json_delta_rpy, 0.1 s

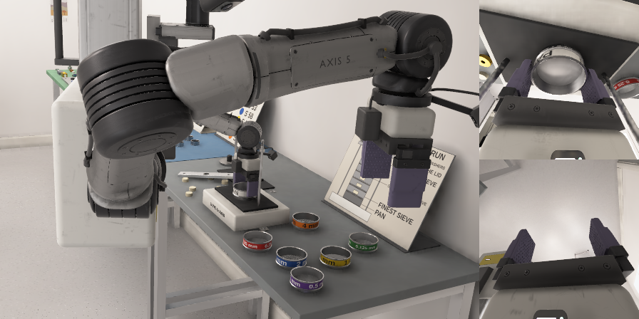R 386 -470 483, 0 0 -100, 0 -100 0, 94. L 356 572 89, 0 0 -100, 34 -94 0, 81. Base. Camera 107 -1139 721, 12 95 -30, 99 -11 5

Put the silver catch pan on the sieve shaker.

{"left": {"grip": 1.00}}
